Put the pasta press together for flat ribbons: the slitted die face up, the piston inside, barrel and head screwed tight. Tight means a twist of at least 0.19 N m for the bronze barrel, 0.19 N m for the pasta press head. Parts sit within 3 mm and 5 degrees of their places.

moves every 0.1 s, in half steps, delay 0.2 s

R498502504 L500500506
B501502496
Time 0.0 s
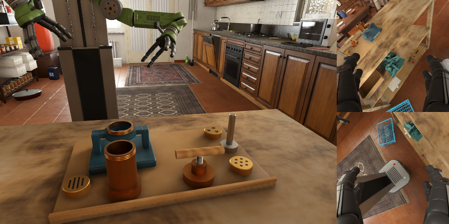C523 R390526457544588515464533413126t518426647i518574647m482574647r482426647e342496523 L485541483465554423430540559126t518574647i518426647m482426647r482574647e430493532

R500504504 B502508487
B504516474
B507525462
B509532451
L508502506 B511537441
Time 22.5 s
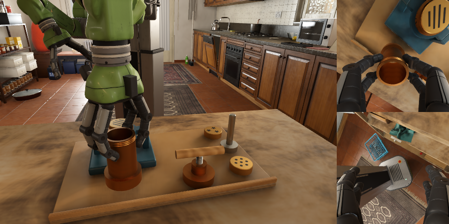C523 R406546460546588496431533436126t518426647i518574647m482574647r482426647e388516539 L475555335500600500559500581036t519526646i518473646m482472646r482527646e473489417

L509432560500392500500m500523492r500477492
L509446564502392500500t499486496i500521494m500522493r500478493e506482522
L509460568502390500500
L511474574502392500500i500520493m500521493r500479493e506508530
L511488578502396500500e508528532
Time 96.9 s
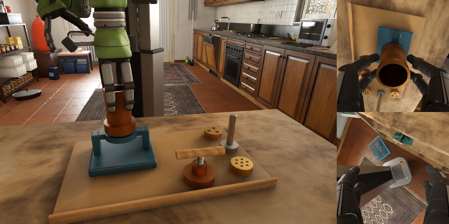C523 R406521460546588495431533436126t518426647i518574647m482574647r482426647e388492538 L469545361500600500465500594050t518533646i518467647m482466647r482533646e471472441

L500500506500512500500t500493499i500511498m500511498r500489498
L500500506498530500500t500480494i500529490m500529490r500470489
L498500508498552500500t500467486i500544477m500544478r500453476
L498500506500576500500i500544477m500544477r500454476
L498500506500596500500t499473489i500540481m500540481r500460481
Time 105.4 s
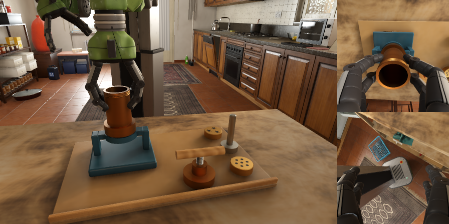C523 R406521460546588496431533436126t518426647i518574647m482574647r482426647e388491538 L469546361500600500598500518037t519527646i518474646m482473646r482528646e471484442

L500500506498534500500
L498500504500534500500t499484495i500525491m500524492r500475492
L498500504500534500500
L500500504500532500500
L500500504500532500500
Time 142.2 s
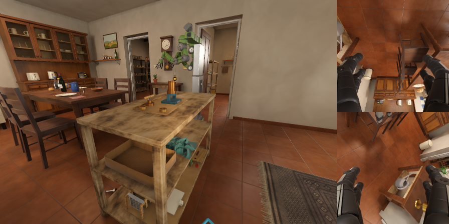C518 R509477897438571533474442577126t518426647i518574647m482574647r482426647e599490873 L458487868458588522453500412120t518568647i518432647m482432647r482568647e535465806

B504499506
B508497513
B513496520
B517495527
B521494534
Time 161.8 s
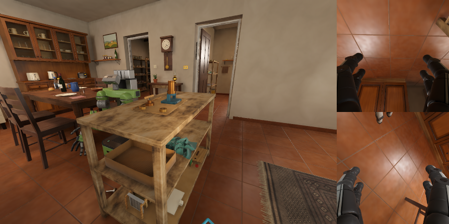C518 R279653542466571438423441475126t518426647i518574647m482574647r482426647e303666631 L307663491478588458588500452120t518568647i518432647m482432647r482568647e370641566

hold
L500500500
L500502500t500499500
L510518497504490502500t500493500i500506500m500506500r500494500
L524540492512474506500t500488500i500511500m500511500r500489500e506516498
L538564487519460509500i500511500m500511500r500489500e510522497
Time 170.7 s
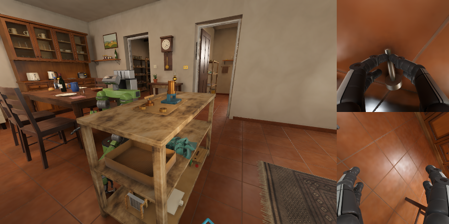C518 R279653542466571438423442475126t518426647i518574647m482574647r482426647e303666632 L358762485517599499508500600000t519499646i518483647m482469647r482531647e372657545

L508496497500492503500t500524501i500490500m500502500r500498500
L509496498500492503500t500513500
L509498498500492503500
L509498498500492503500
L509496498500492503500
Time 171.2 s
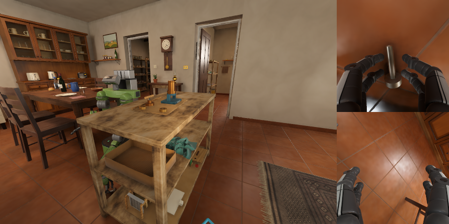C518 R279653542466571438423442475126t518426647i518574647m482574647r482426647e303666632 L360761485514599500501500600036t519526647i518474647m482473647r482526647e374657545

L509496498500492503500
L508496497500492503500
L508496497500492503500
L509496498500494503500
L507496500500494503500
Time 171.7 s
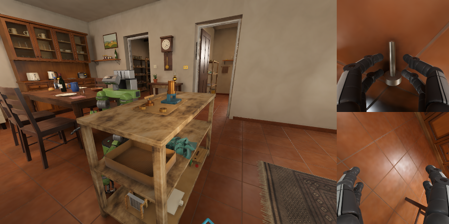C518 R279653542466571438423442475126t518426647i518574647m482574647r482426647e303666632 L362761484512599501494500600038t519527647i518473647m482473647r482527647e376657546

L503498500
hold
hold
hold
L500506500t500494500i500505500m500506500r500495500
L500512500t500490497i500514496m500514496r500486496
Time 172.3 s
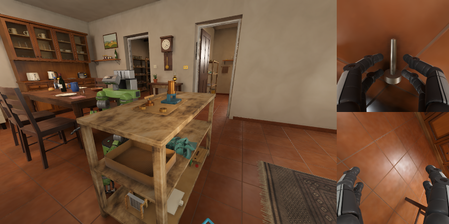C518 R279653542466571438423442475126t518426647i518574647m482574647r482426647e303666632 L363760484510599501490500600038t519527647i518473647m482473647r482527647e377657546

L500516500t500497500i500503500m500503500r500497500
L500516500t500495498i500506498m500507498r500493498
L500516500t500502501i500497501m500497501r500503501
L500512500i500498501m500498501r500502501
L500506500t500502501
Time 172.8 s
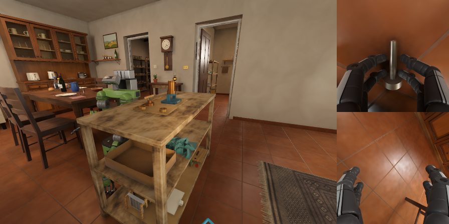C518 R279653542466571438423442475126t518426647i518574647m482574647r482426647e303666632 L363764484510599501490500600023t519520646i518481645m482481646r482519646e376658544

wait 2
Lt500498500i500503500m500503500r500497500
Lt500492500i500508500m500509500r500495500
Lt500490500i500505500m500505500r500495500
Lt500495500i500505500m500505500r500495500
Lt500496500i500505500m500505500r500495500
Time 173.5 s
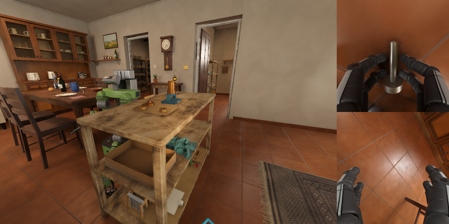C518 R279653542466571438423442475126t518426647i518574647m482574647r482426647e303666632 L363766484510599501490500600018t519517647i518483647m482483647r482518647e376658543

Lt500499500i500501500m500502500r500497500
Lt500487494i500517492m500517492r500483492
Lt500477487i500531482m500530482r500469482
Lt500475486i500534480m500533480r500468480
Lt500478488i500532482m500530482r500470483
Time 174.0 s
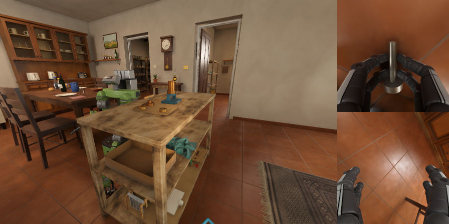C518 R279653542466571438423442475126t518426647i518574647m482574647r482426647e303666632 L363766484510599501490500600012t519513647i518485647m482487647r482513647e376658543

Lt500477487i500534480m500530482r500471483
Lt500484491i500524486m500523486r500478487
L500498500t500486493i500521488m500520489r500481490
Lt500488494i500518490m500517491r500484492
Lt500507504i500493504m500493504r500508505
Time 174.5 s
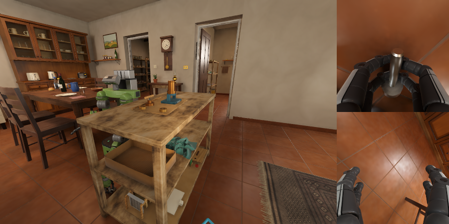C518 R279653542466571438423442475126t518426647i518574647m482574647r482426647e303666632 L363766484510599501490500600000t519505643i518495642m482497642r482504641e376658543

Lt500500501i500503500m500503500r500498501
L500498500t500504502i500496502m500496502r500504502
Lt500503502i500496502m500496502r500504502
Lt500503501m500495502
Lt500502501m500496502r500504502
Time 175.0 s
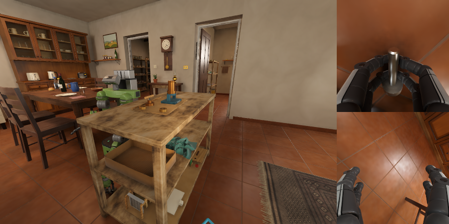C518 R279653542466571438423442475126t518426647i518574647m482574647r482426647e303666632 L363766484510599501490500600000t519508645i518493644m482493645r482507645e376658543

hold
Lm500499500
Lt500502500i500498500m500499499r500501499
L500498500500502500500t500507500i500493500m500494499r500506499
L500498500500504500500t500511500i500490500m500491499r500509499
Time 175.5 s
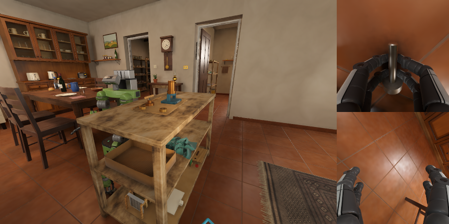C518 R279653542466571438423442475126t518426647i518574647m482574647r482426647e303666632 L363766484510599501490500600006t519511647i518489647m482487648r482513648e376658542

Li500491500
L500498500500498500500
hold
L501500502500502500500
L501500502500502500500
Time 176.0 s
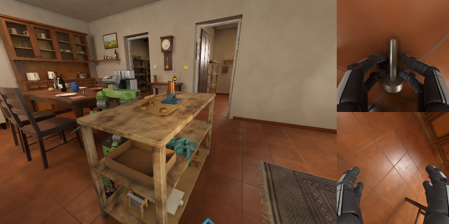C518 R279653542466571438423442475126t518426647i518574647m482574647r482426647e303666632 L363766484510599501491500600027t519522647i518479647m482479646r482521647e376658542

L500498500500498500500
L499496498499496496500
L498496501500498493500
L498496501501500492500
L500496500501500492500
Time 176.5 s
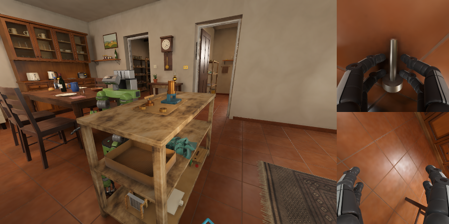C518 R279653542466571438423442475126t518426647i518574647m482574647r482426647e303666632 L363766484511599501490500600029t519522647i518478647m482478647r482522647e375658542

hold
hold
Lt500497500i500503500m500502500r500498500
Lt500494500i500505500m500505500r500495500
Li500505500
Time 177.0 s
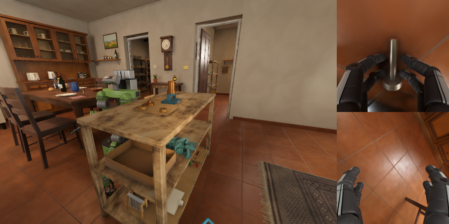C518 R279653542466571438423442475126t518426647i518574647m482574647r482426647e303666632 L363765484516599502490500600029t519522647i518478647m482478647r482522647e373657540

Lt500494500i500505500m500505500r500495500
Li500505500m500505500r500495500
Lt500493498i500509497m500509497r500491497
Lt500486494i500520492m500519492r500481492
Lt500499500i500501500m500501500r500499500
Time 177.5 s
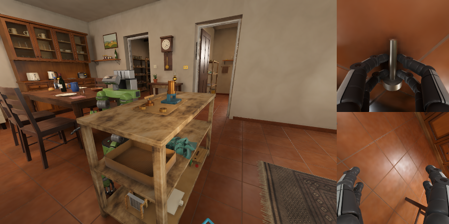C518 R279653542466571438423442475126t518426647i518574647m482574647r482426647e303666632 L363765484516599502490500600014t519514647i518485647m482485647r482515647e373657540

Lt500501500
Lm500500501r500500501
Li500502500
Lt500497499i500504499m500504499r500496499
Lt500491497i500514495m500513495r500487495
Lt500484494i500522490m500521490r500478490
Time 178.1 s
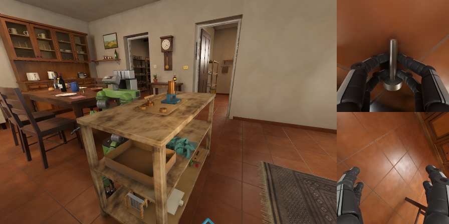C518 R279653542466571438423442475126t518426647i518574647m482574647r482426647e303666632 L363765484516599502490500600012t519514647i518486647m482486647r482514647e373657540

Lt500483492i500524488m500523488r500476488
Lt500486493i500521490m500520490r500479490
Lt500488494i500518491m500518492r500482491
Lt500489495i500518492m500517493r500483492
Lt500488495m500517492
Lt500487494i500519491m500519491r500481491
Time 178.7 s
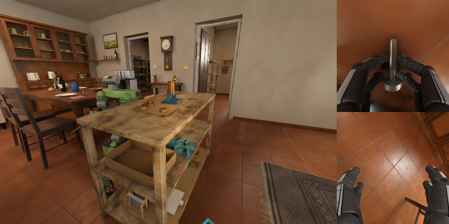C518 R279653542466571438423442475126t518426647i518574647m482574647r482426647e303666632 L363766484516599502490500600009t519513646i518487646m482487646r482513646e373657540

L500494500
L497480502
L494462502
L493452500
L492448499
L488446494494494502500
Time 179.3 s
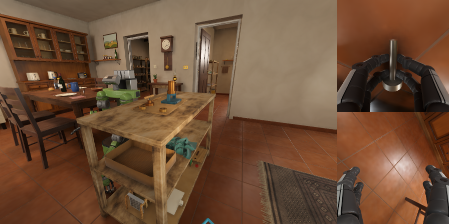C518 R279653542466571438423442475126t518426647i518574647m482574647r482426647e303666632 L362760484516599501490500600009t519513646i518487646m482487646r482513646e374656544

L483446487488488507500
L480444480481482511500
L476440471479478515500
L475438466477476517500
L475440466479476518500
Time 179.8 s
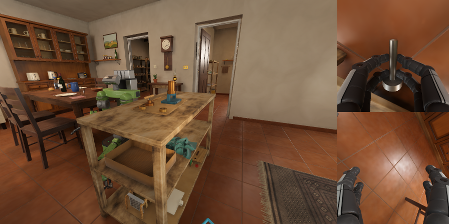C518 R279653542466571438423442475126t518426647i518574647m482574647r482426647e303666632 L358747481511599494482508598009t519513646i518487646m482487646r482513646e376654551

L475442469480478520500
L473442467478478521500
L475442469480478520500
L475442469481478521500
L473442467481478524500
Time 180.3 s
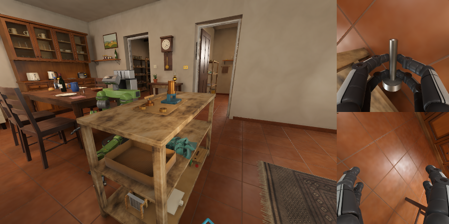C518 R279653542466571438423442475126t518426647i518574647m482574647r482426647e303666632 L350730471496596473456523587009t519513646i518487646m482487646r482513646e379653559

L476444468482478526500
L476442468485478526500
L475442469485480526500
L475444469485480526500
L473442467484482529500
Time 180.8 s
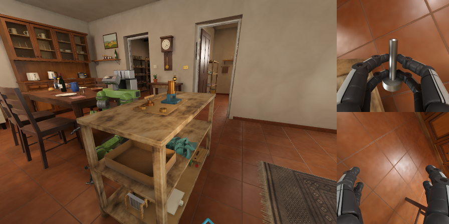C518 R279653542466571438423442475126t518426647i518574647m482574647r482426647e303666632 L343714461482588455434523571009t519513646i518487646m482487646r482513646e381652561

L473442467484482529500
L475444469487482530500
L476444471487484530500
L479446471489486528500
L481458477492490523500
